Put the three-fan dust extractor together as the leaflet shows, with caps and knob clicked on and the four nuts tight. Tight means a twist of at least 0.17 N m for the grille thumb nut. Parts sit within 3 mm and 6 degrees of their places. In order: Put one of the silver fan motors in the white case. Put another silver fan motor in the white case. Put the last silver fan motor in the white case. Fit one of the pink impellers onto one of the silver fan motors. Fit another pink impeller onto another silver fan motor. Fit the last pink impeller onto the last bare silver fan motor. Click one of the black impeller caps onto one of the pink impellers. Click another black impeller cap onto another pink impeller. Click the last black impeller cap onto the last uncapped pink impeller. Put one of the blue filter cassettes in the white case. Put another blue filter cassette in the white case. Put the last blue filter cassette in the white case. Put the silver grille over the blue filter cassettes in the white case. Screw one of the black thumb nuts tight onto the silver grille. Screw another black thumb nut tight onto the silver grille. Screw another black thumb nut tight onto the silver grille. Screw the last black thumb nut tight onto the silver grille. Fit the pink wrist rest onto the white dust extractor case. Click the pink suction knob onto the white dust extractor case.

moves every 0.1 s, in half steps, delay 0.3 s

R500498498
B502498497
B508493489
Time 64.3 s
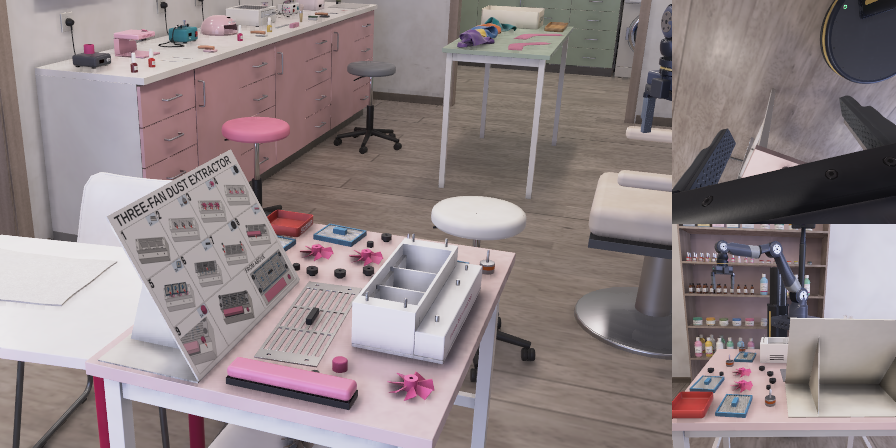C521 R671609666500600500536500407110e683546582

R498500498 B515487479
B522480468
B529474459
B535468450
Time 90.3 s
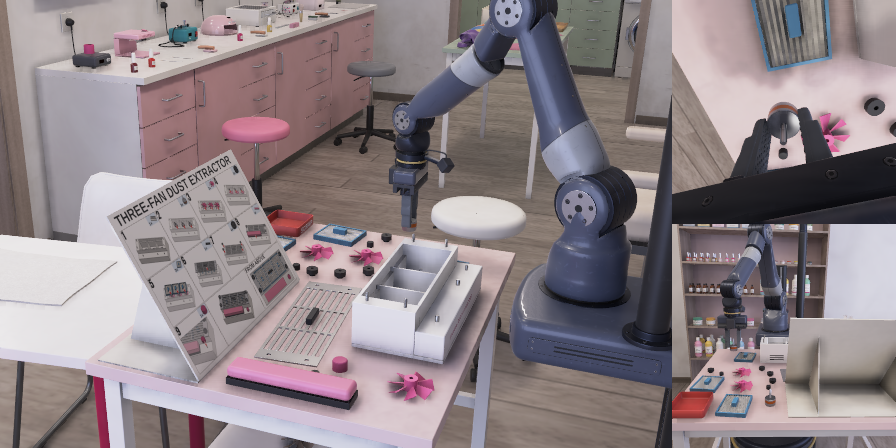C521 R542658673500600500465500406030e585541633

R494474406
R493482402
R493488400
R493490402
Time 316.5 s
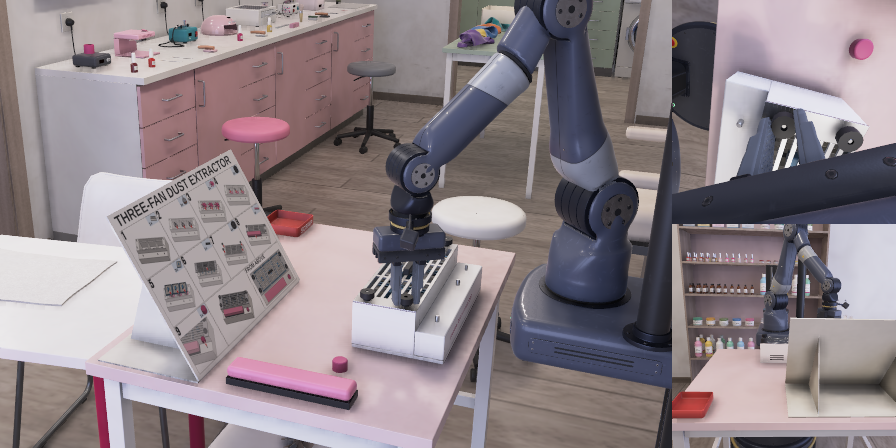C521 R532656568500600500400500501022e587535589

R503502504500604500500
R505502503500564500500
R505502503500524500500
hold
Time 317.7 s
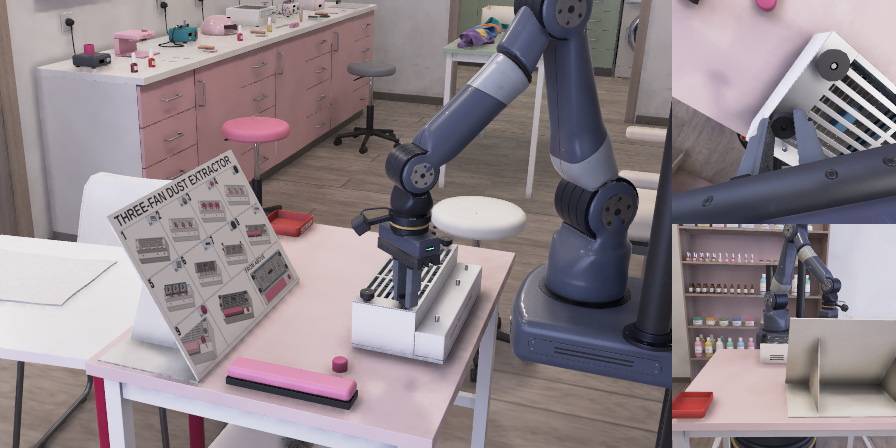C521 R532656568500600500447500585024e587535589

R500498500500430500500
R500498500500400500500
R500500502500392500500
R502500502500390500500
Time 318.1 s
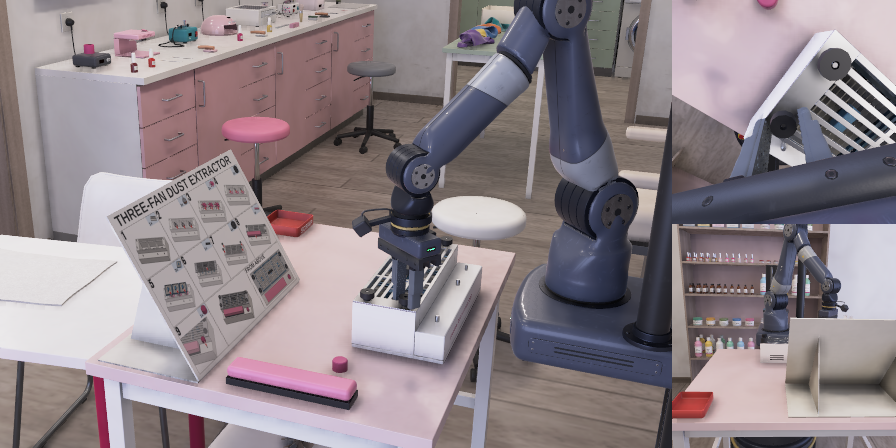C521 R532656568500600500435500576035e587535589

R502498502500390500500
R500498502500392498500
R500500502500390498500
R500500502500388500500
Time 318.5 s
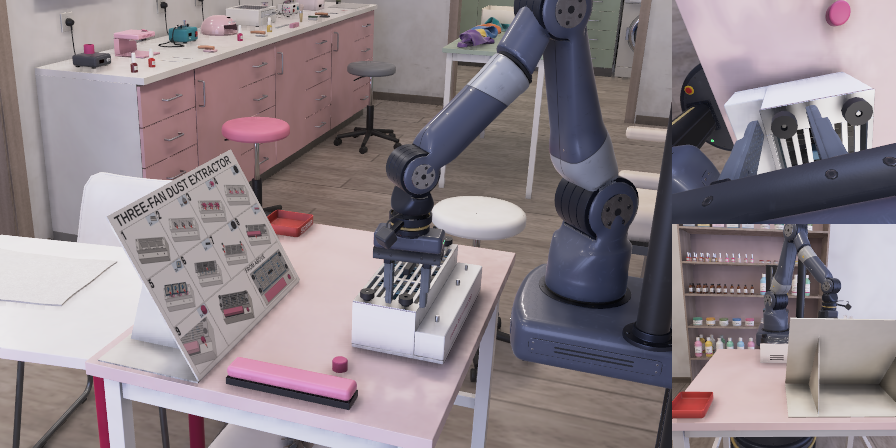C521 R532656568500600500400500505046e587535589

R502498502500392500500
R502498502500392498500
R500500502500390498500
R500500502500388500500
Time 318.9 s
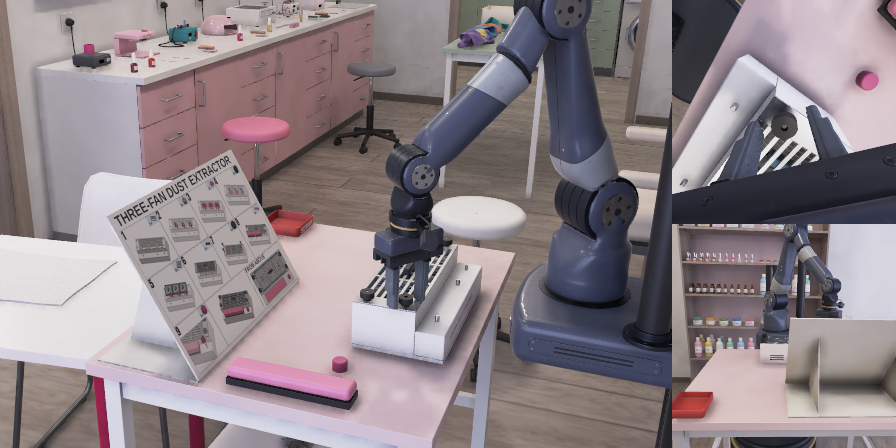C521 R532656568500600500422500437046e587535589

R500498500500390500500
R502498500500392500500
R502500502500390500500
R502500502500390498500
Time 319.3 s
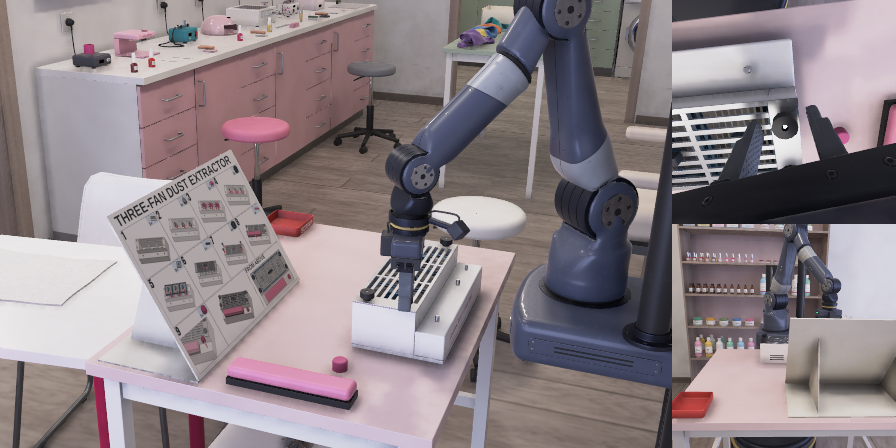C521 R532656568500600500504500400046e587535589

R500500502500390498500
R500500502500390500500
R500498502500390500500
R500498502500390500500
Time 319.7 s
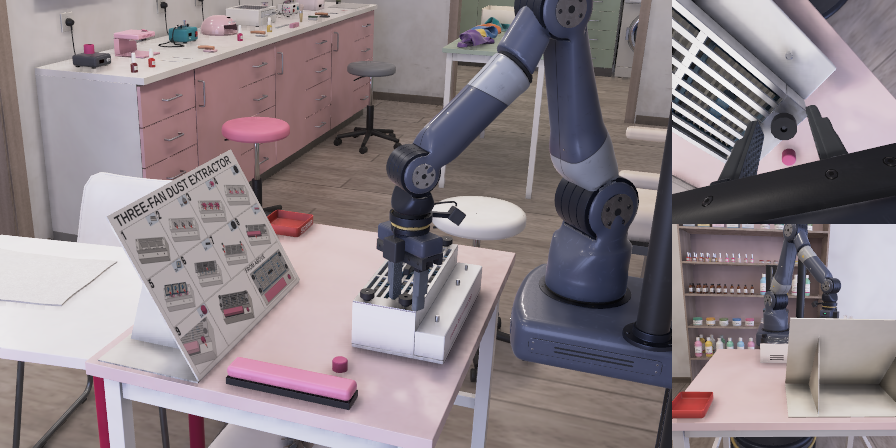C521 R532656568500600500577500436046e586535589

R500498502500390500500
R502500502500404500467
R502500500500426500500
R502500500500478500500
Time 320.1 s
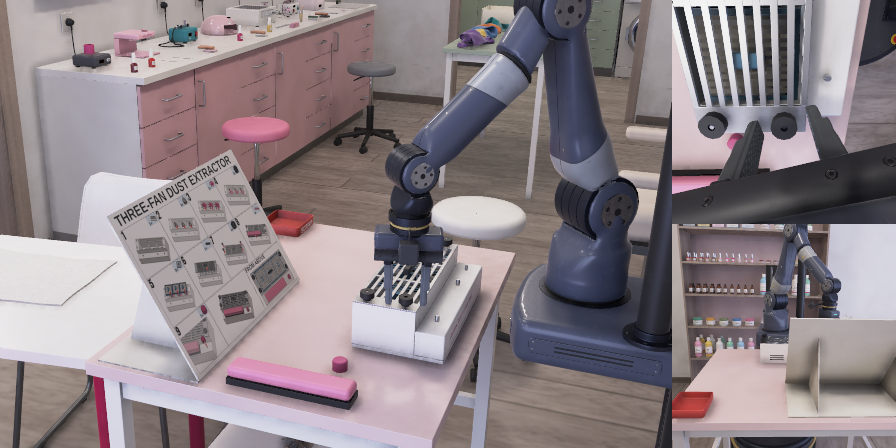C521 R532656568500600500599500514046e586535589

R500498502500548500500
R500498502500596500500
R501498504500610500500
R501498504500610502500
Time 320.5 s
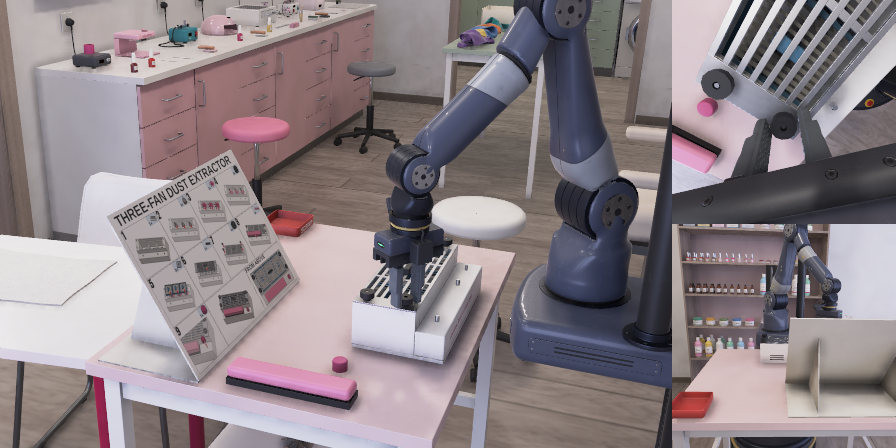C521 R532656568500600500589500546023e586535589

R501498504500610502500
R502498502500610500500
R502498502500612500500
R502498502500612502500
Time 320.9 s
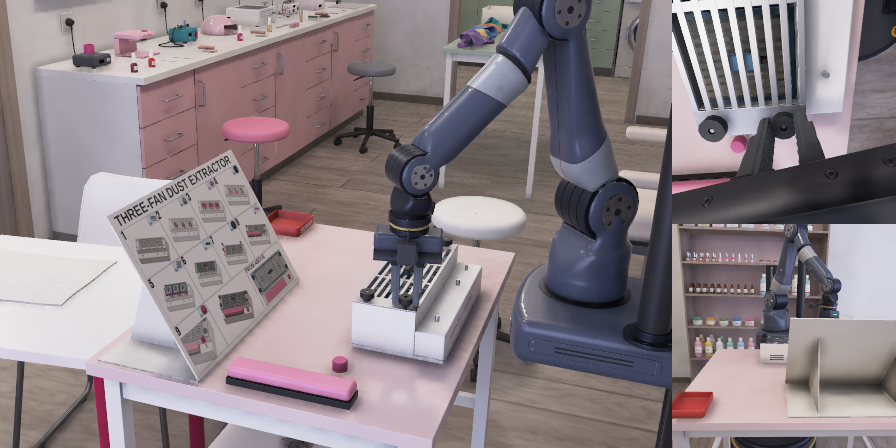C521 R532656568500600500594500467022e586535589

R503498504500612502500
R502498502500610500500
R502498502500610500500
R502498502500610502500
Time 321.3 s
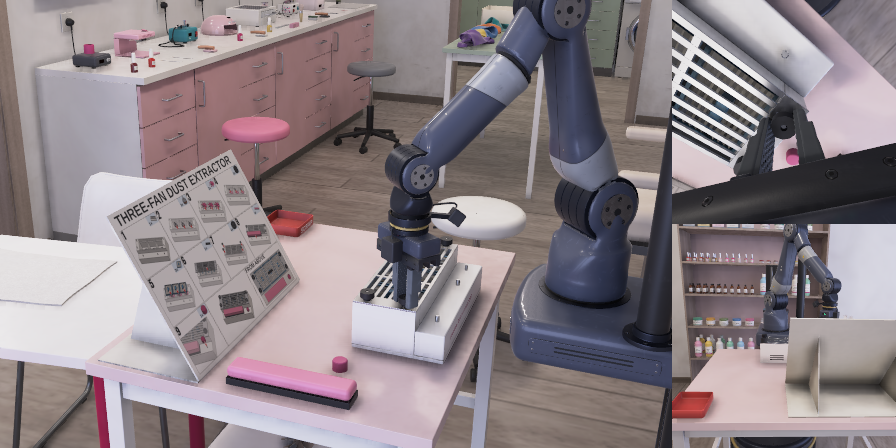C521 R532656568500600500538500408022e586535589

R502498502500612502500
R502498502500612500500
R502498502500610500500
R502498502500610500500
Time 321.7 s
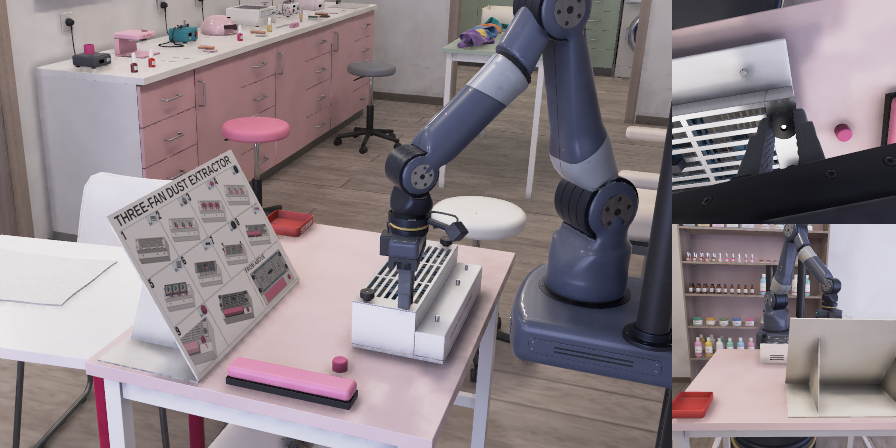C521 R532656568500600500457500410022e586535589

R502500502500612500500
R502500502500612502500
R502500502500610502500
R502500502500610502500
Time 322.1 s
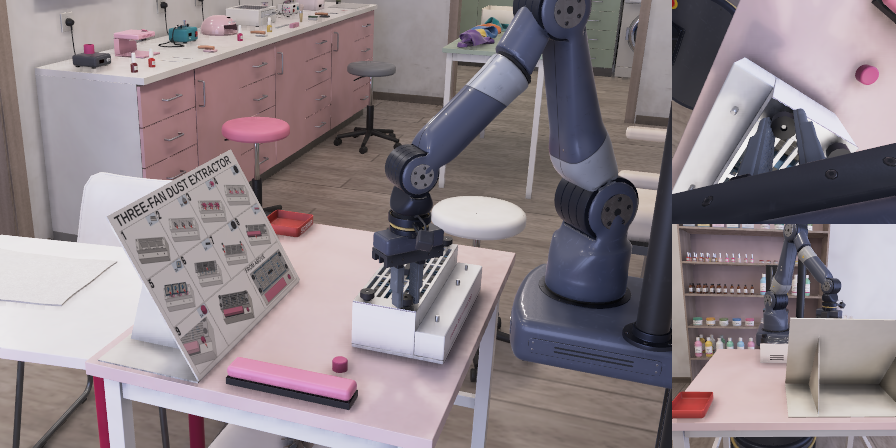C521 R532656568500600500404500472022e586535589

R500500502500610502500
R500500502500586500500
R500500502500542500500
hold
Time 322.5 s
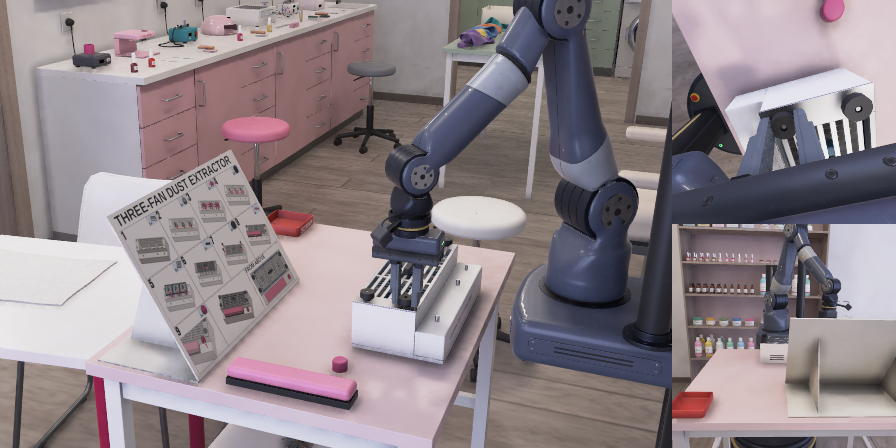C521 R532656568500600500409500542022e586535589

R500500502500502500500
hold
hold
R500500502500500502515
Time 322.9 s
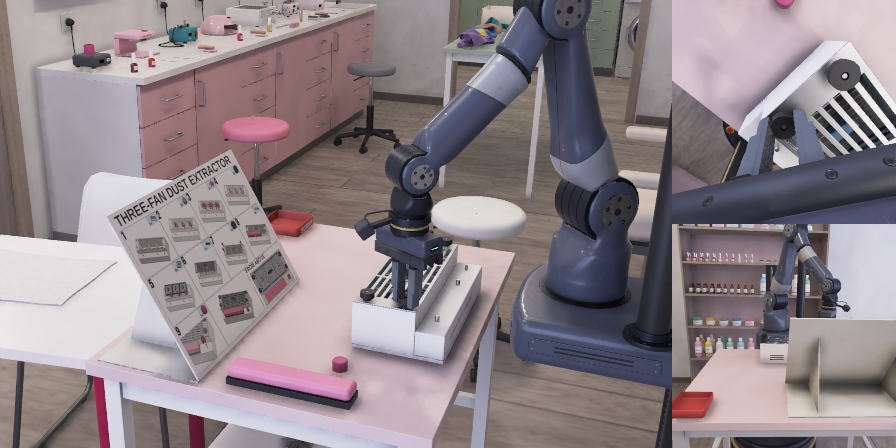C521 R532656568500600500433500574022e586535589

R500500502500500502508
hold
R502498502
R502498502500474500516
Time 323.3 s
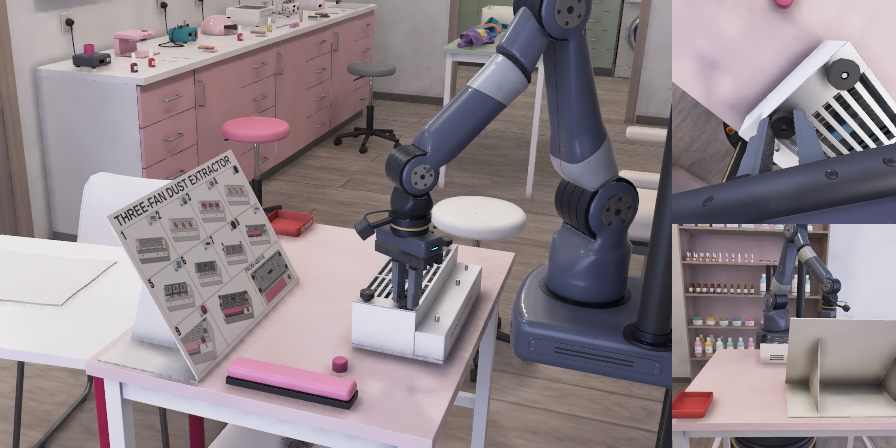C521 R532656568500600500433500574029e586535589

R502498502500430500500
R500500502500402500500
R500500500500390500500
R500498500500390498500
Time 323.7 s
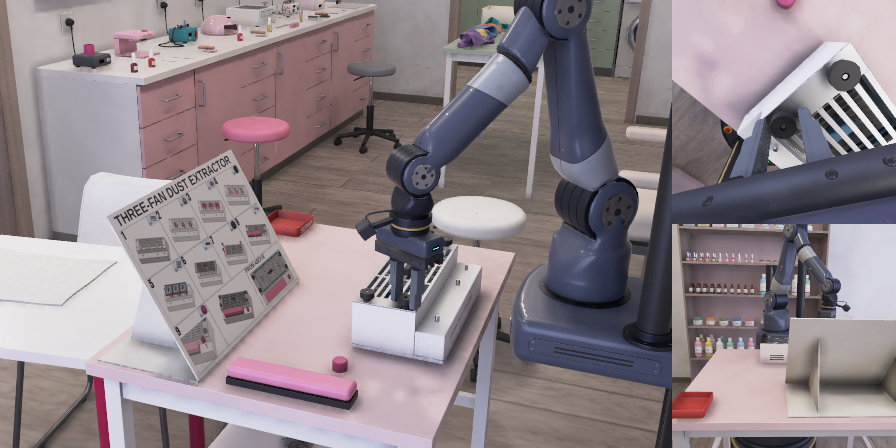C521 R532656568500600500423500564040e587535589

R502498502500390500500
R502500502500392500500
R502500502500390500500
R500498502500390500500
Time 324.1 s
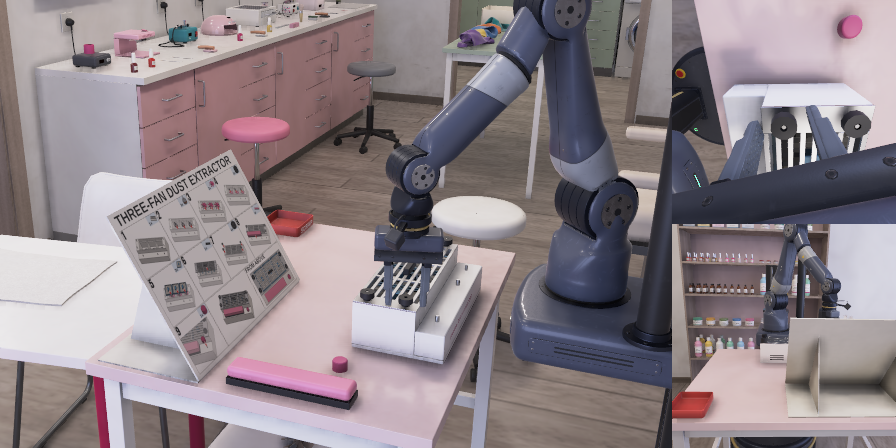C521 R532656568500600500401500488046e586535589

R500498502500390500500
R500498502500390500500
R502500502500390500500
R502500502500388500500
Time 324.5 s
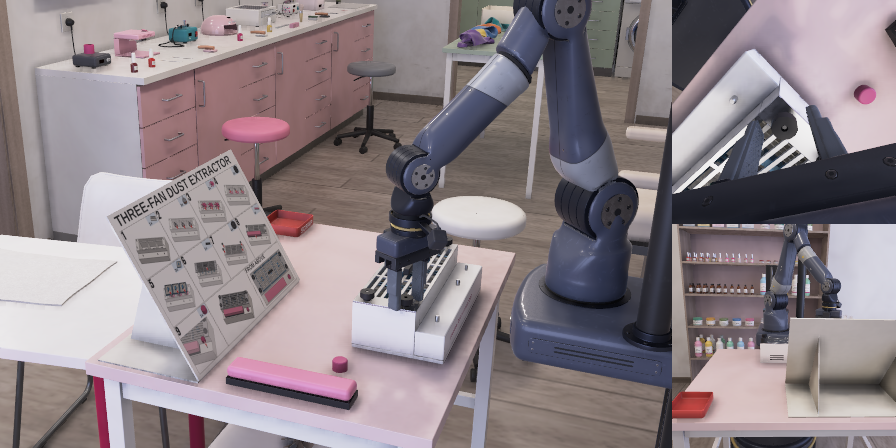C521 R532656568500600500442500418046e586535589

R500500502502390500500
R500498502502390500500
R502498500500390498500
R502498500500390498500
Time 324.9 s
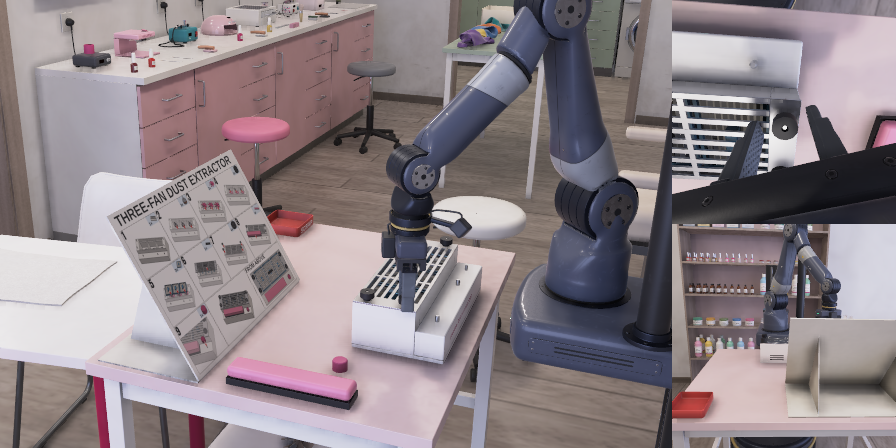C521 R532656568500600500511500401046e586535589

R500500502500390500500
R500500502500390500500
R502498502500390500500
R502498502500390500500
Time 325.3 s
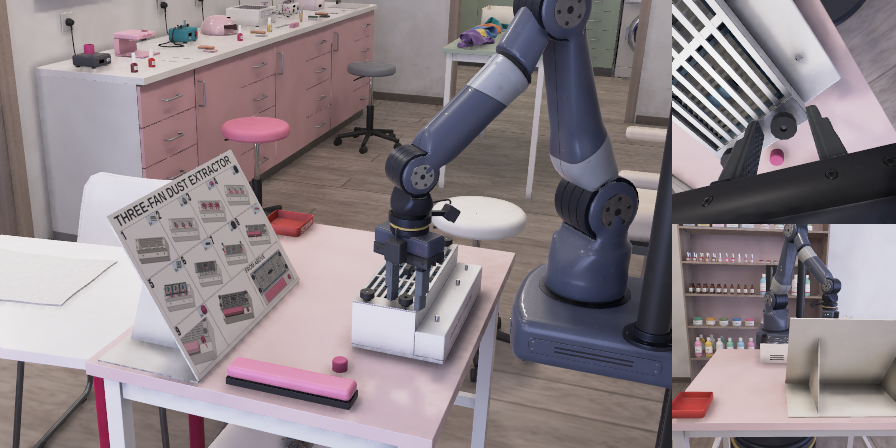C521 R532656568500600500587500450046e586535588

R500500502500390500500
R500500502500402500467
R500498502500426500500
R502498502500478500500
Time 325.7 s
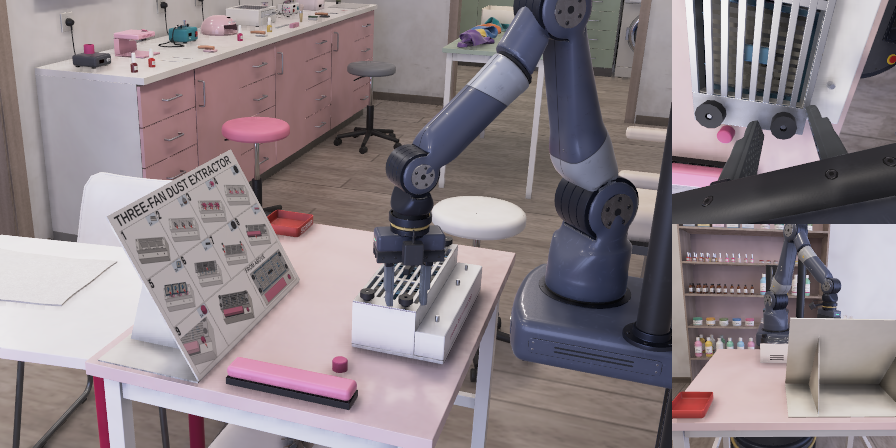C521 R532656568500600500595500531046e586535588

R502500502500548500500
R502500502500594500500
R502500502500608500500
R502500502500612500500
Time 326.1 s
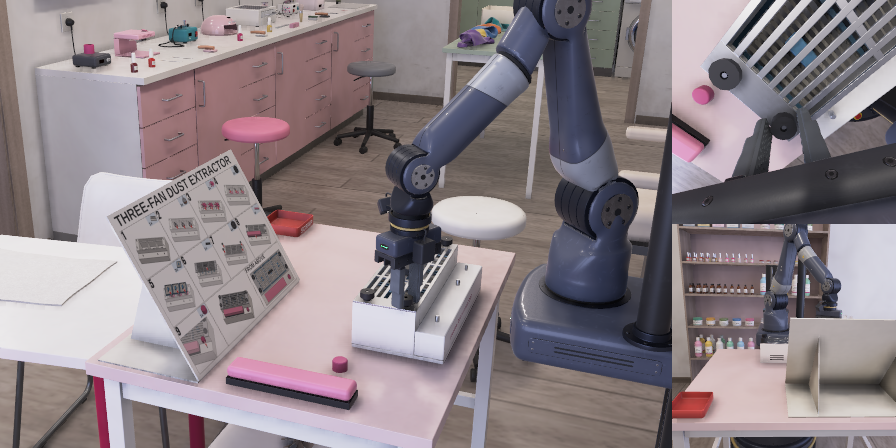C521 R532656568500600500580500561023e586535589

R502500502500612500500
R502500502500612502500
R500500502500612502500
R500500502500612502500
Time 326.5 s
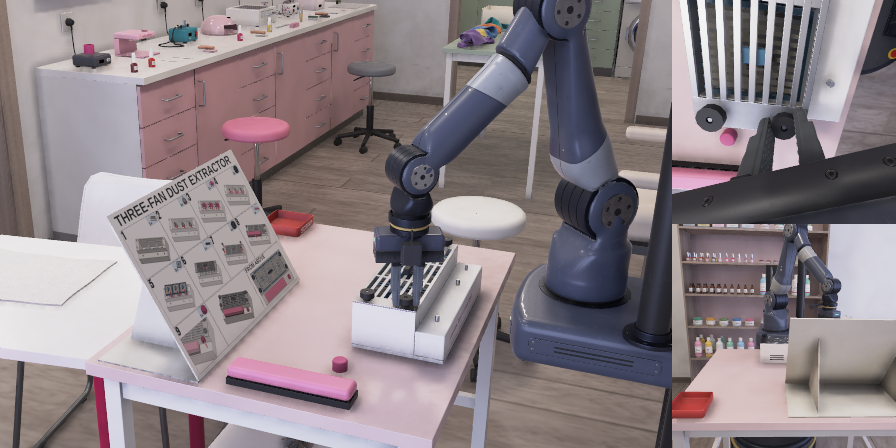C521 R532656568500600500599500485022e586535588

R500500502500612502500
R500500502500610502500
R500500502500610502500
R500500502500612502500
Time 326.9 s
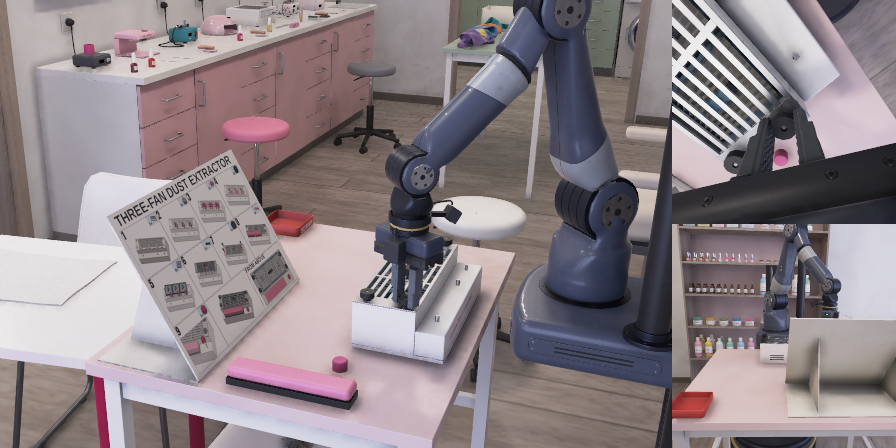C521 R532656568500600500554500416022e586535589

R500500502500610502500
R500500502500610502500
R500500502500612500500
R500500502500612500500
